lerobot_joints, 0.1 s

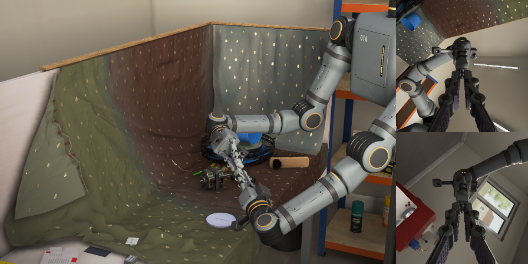R joints 15 9 79 84 -89 -31, 518 -59 281, 6 97 -25, -57 24 78, 6. L joints 34 0 29 101 -99 31, 522 -9 269, -6 -97 25, 85 8 52, 6. Torso joints 851. Camera 1111 1415 906, -29 -90 -31, -95 31 -1
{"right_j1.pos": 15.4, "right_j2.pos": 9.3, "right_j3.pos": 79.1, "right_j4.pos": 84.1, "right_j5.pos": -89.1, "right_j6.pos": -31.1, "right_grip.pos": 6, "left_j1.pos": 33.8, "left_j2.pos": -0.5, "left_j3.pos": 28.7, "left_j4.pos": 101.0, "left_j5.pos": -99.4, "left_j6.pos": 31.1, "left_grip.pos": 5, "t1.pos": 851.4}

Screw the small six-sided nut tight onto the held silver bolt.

{"right_j1.pos": 15.7, "right_j2.pos": 9.1, "right_j3.pos": 78.6, "right_j4.pos": 84.0, "right_j5.pos": -89.4, "right_j6.pos": 5.2, "right_grip.pos": 0, "left_j1.pos": 33.8, "left_j2.pos": -0.5, "left_j3.pos": 28.8, "left_j4.pos": 100.9, "left_j5.pos": -99.4, "left_j6.pos": -5.4, "left_grip.pos": 0, "t1.pos": 851.4}
